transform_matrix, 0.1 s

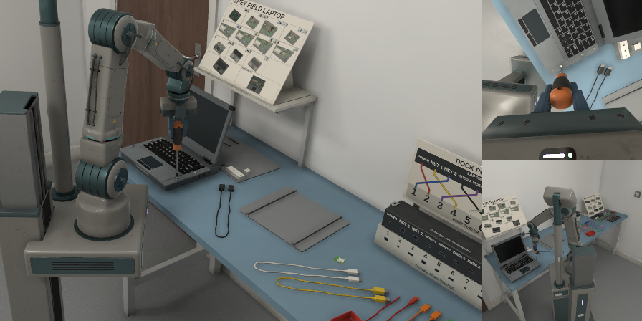R 259 323 213, 1 2 -100, 98 22 1, 31. Base. Camera 261 -1289 1013, 11 87 -48, 99 -9 8
matrix: -0.216 0.976 0.006 0.259 0.976 0.215 0.025 0.323 0.023 0.011 -1.000 0.213; gripper: 0.031
base: 0.000 0.000 0.000

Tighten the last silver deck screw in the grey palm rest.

matrix: -0.662 0.750 -0.014 0.262 0.749 0.662 0.019 0.324 0.023 0.002 -1.000 0.214; gripper: 0.022
